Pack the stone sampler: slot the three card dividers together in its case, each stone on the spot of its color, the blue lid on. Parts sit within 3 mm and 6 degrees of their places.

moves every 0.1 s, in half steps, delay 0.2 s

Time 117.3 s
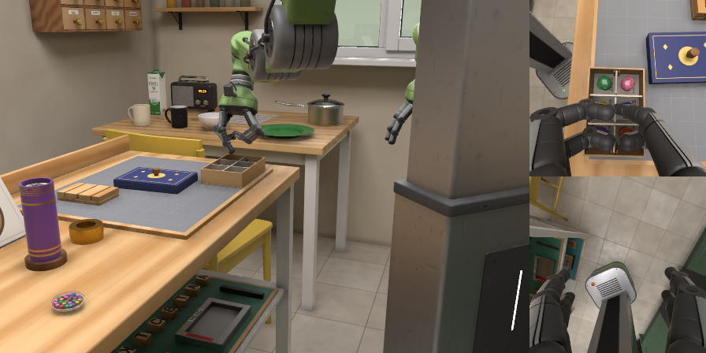C517 R591566560497600503600503499126t518426647i518574647m482574647r482426647e602532487 L475570555486590460406501534000t500500647i518489608m482489608r482511608e499511504

Lm500500501
Lt502509503i500497509m500497510r500503509
Lt505532506i500483529m500482529r500517529
Lt513554505i500456538m500456538r500544538
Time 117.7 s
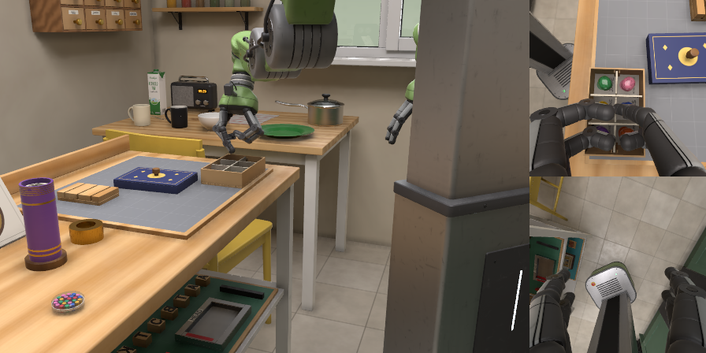C517 R591566560497600503600503499126t518426647i518574647m482574647r482426647e602532487 L475570555486591460406500534000t500500647i518489609m482489609r482511608e499511504

Lt514558497i500448527m500447527r500553527
Lt510540494i500456509m500456509r500544509
Lt506522493i500476499m500477499r500524499
Lt504509496
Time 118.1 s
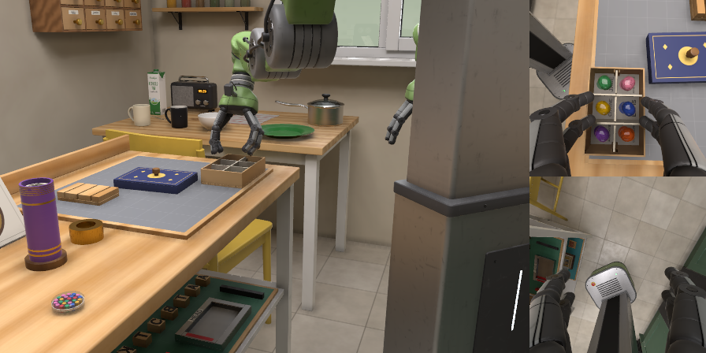C517 R591566560497600503600503499126t518426647i518574647m482574647r482426647e602532487 L475570555486591460406500534102t514560651i518442649m482441649r482558648e499511504

Lt502503498
Lt501496500i500502500m500501500r500498500
L496496497t500490500i500508500m500507500r500492500
L493492495t500487500i500511500m500511500r500488500
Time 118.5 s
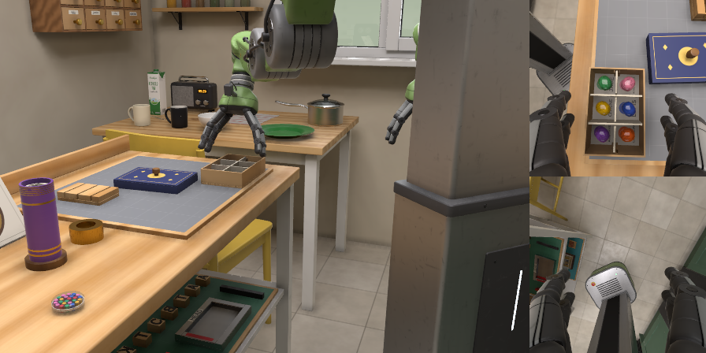C517 R591566560497600503600503499126t518426647i518574647m482574647r482426647e602532487 L475570555486591460406500534126t518573646i518426647m482427647r482574647e499511504

L486492491t500490500i500510500m500510500r500489500
L479496491t500493500i500510499m500510499r500489499
L475496491500506500500t500496500i500510500m500510500r500489500
L469496489500510500500t500496500i500511500m500510500r500489500
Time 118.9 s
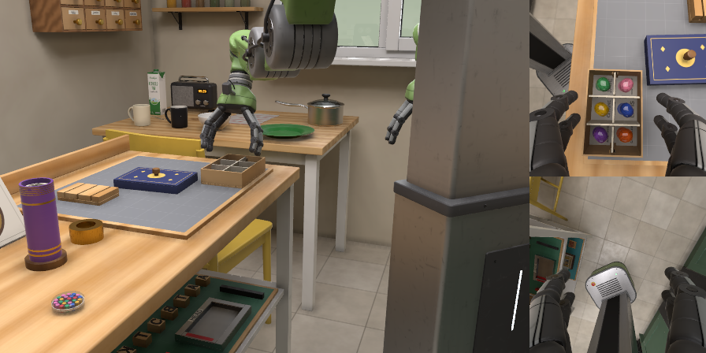C517 R591566560497600503600503499126t518426647i518574647m482574647r482426647e602532487 L472569554486591460406500534105t518559647i518439647m482439647r482560647e498511503

L466498487503514501500t500495500i500512500m500511500r500488500
L466500487503520501500t500493500i500511500m500511500r500488500
L466498487502522499500t500492500i500511500m500511500r500488500
L466498487502524499500t500492500i500512500m500511500r500488500
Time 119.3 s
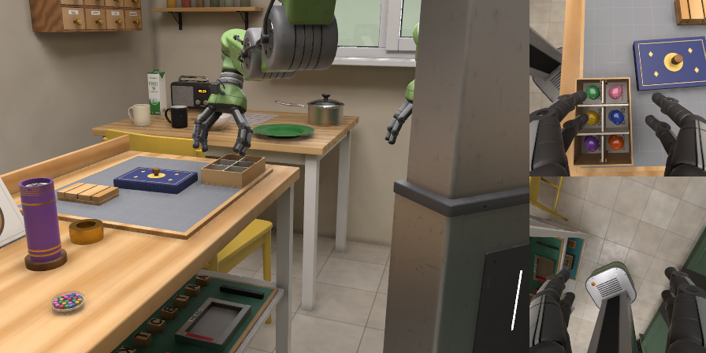C517 R591566560497600503600503499126t518426647i518574647m482574647r482426647e602532487 L467569552483591462408500540088t518554647i518451647m482450647r482548647e497512501

L466498487502524499500t500492500i500512500m500512500r500488500
L468500487502524499500t500491500i500512500m500512500r500488500
L468498487502524499500t500491500i500512500m500512500r500488500
L469498489502524499500t500488500i500506500m500507500r500495500
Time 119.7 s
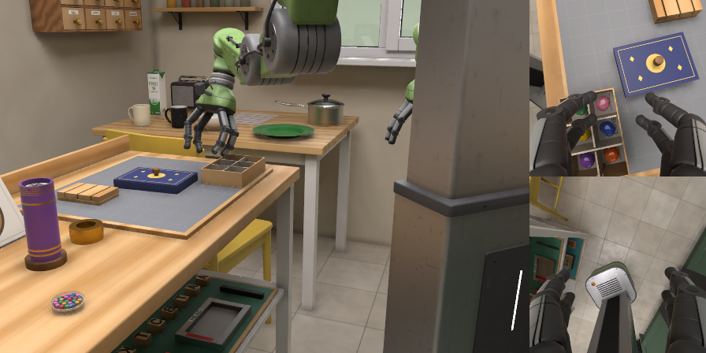C517 R591566560497600503600503499126t518426647i518574647m482574647r482426647e602532487 L458569550477592467418500558061t518543647i518466647m482465647r482532647e495515496

L471498488502524499500t500488500i500506500m500506500r500495500
L471498488502524499500t500488500m500505500
L473498487502524499500t500494498i500511497m500512497r500489497
L473500487502524499500t500498500i500502500m500502500r500499500
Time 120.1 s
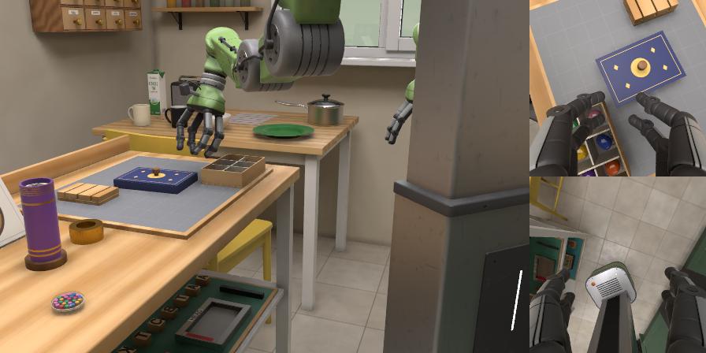C517 R591566560497600503600503499126t518426647i518574647m482574647r482426647e602532487 L451569548473592473430500572037t518529647i518476647m482475647r482523647e495517492

L471500488502524499500t500497499i500504499m500503499r500497499
L469498489502524499500t500488497i500513495m500513495r500488495
L469498489502524499500t500498501i500497501m500497501r500503501
L471500488502524499500i500494502m500494502
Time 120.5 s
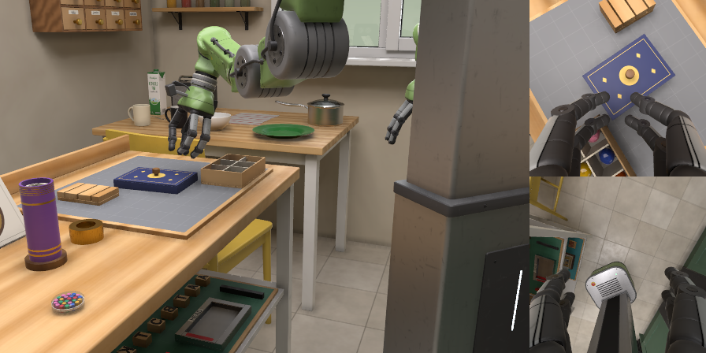C517 R591566560497600503600503499126t518426647i518574647m482574647r482426647e602532487 L445569546469593479445500583025t518523646i518482646m482481646r482518646e494519487

L468498487502524499500t500505502
L468498487502524499500
L466498487502524499500
L466500487500522500500
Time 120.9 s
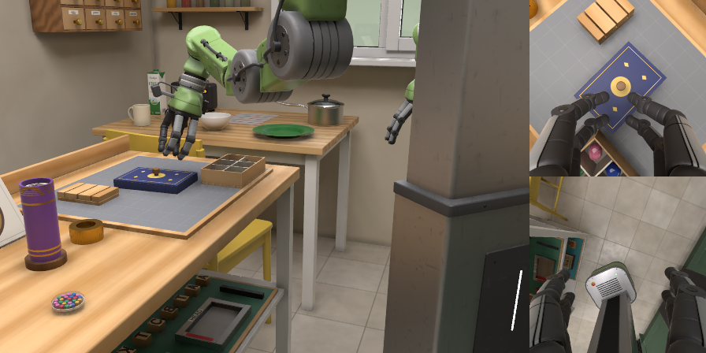C517 R591566560497600503600503499126t518426647i518574647m482574647r482426647e602532487 L438569544467593486461500592027t518522647i518479647m482479647r482521647e493521483

L467500488500518500500
L471502488501516497500
L476504490502512499500
L482504492500508500500
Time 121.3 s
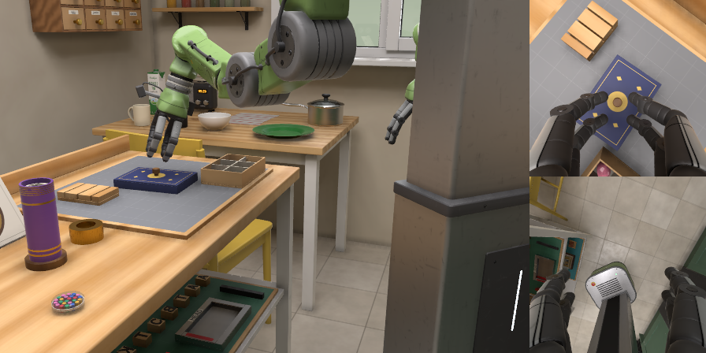C517 R591566560497600503600503499126t518426647i518574647m482574647r482426647e602532487 L430569541466594492475500597027t518522647i518479647m482478647r482521647e491522481

L488504495500504500500
L494506497
L496504497
hold
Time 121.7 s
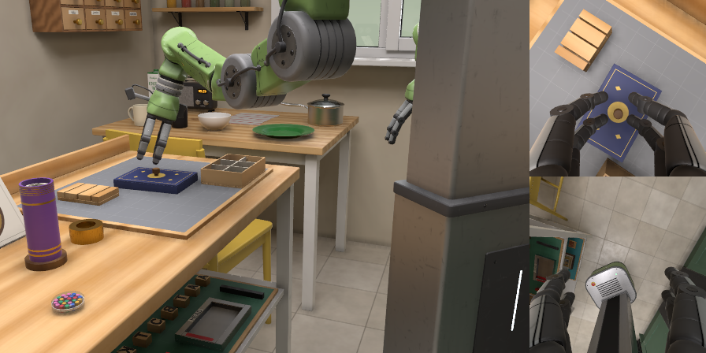C517 R591566560497600503600503499126t518426647i518574647m482574647r482426647e602532487 L426571540467594493481500598027t518522647i518479647m482478647r482521647e490522480

hold
hold
L504516498e501518502
L504532500e501524502
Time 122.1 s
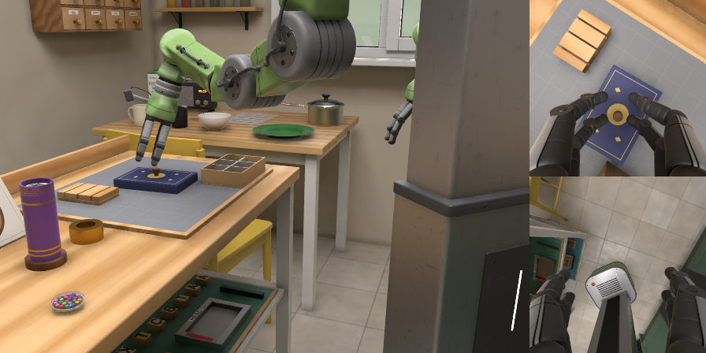C517 R591566560497600503600503499126t518426647i518574647m482574647r482426647e602532487 L426571540467594494481500598027t518522647i518479647m482478647r482521647e489522480

L503534501e503516501
L500524500
L501514497
hold
